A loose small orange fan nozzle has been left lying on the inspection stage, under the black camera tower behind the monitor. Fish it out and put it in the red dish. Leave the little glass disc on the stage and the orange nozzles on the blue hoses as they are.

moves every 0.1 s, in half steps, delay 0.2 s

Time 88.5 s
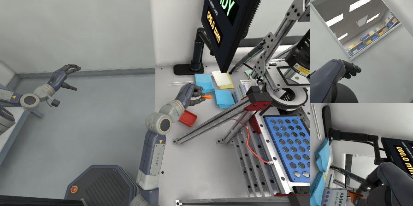C555 R540629344589543516499467594000t516536624i516554625m507545565r490542558l478541552e483655246 L385645393531571563469571436095t515512623i521394624m504394625r487393622l472396602e295585345

R502492498t501504499i501496499m500499501l500500501 L500494498
R500480498m500499502r500500501e500482500 L500480498e500482502
R500466498t500504499r500500502l501499502e498466500 L500466496e500468502
R498454496m500500502e500456500 L500454496e500456500
R498446496e504454503 L498446498e502446496
R500450498e502456504 L500452498e502452498
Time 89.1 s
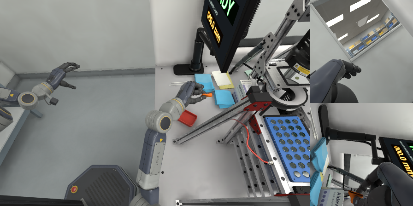C555 R540624344589543516499467594000t516536624i517555626m507544566r490542559l478541554e483650246 L385640393531571563469571436095t515512623i521394624m504394625r487393622l472396602e295580345

R500460498e500460502 L502458498e500462502
R500464498e500460500 L500460498e500464504
R500460498e500458500 L498460498e500460502
R500462496e498460498 L500462498e500464504
R500472496e494466497 L500472496e501476510
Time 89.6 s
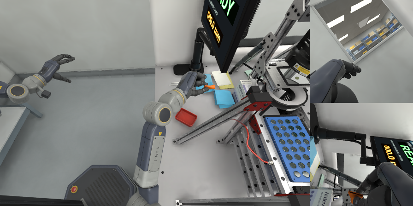C555 R540612344589543516499467594000t515536624i517555626m507544568r490542560l479540554e484639246 L385628393531571563469571436095t515512623i521394624m504394625r487393622l472396602e295568344

R500488498 L500488496
hold
hold
L500496498
hold
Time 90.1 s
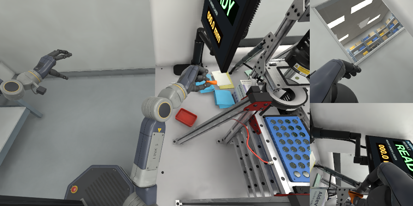C555 R540607343589543516499467594000t515536624i517555626m507544568r490542560l479540554e483632246 L385622393531571563469571436095t515512623i521394624m504394625r487393622l472396602e295562345

R498498496
R491508495496494502500
R483520492491488505500
R475534489487484506500
R468542488483480506500
